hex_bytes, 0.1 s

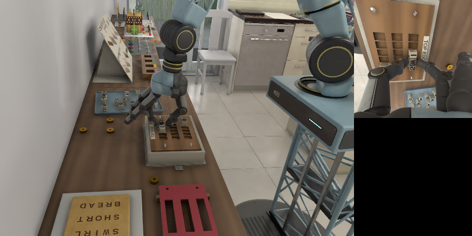R -17 463 817, -12 99 -2, -98 -12 -14, 22, tips 0 -24 176, 30 114 166, 0 20 178, -30 105 171. Base. Camera 545, 3 48 87, 100 -7 0

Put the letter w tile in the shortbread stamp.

7B68287A77FF7F7841DAC8008127FE80082B7D88008008008008547C6800800800
